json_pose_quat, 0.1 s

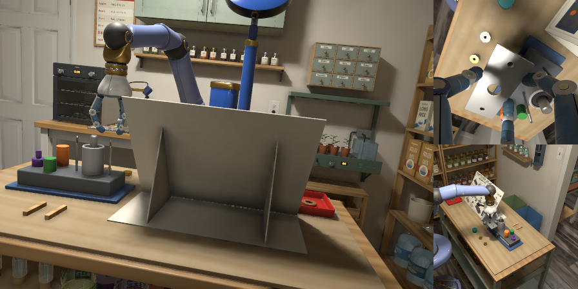R 523 4 168, 0 0 -100, 92 38 0, 55, tips 0 -44 147, 25 19 145, -24 19 145. Base. Camera 1144 658 313, -87 -45 -18, -47 88 11
{"arm": {"position": [0.523, 0.004, 0.168], "rotation": [0.002, 0.556, 0.831, 0.000], "gripper": 0.055, "thumb": [0.000, -0.044, 0.147], "index": [0.025, 0.019, 0.145], "middle": [-0.024, 0.019, 0.145]}, "base": [0.000, 0.000, 0.000]}

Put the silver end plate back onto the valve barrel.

{"arm": {"position": [0.573, 0.025, 0.188], "rotation": [0.002, 0.555, 0.832, 0.000], "gripper": 0.040, "thumb": [0.000, -0.030, 0.144], "index": [0.022, 0.012, 0.143], "middle": [-0.017, 0.010, 0.142]}}
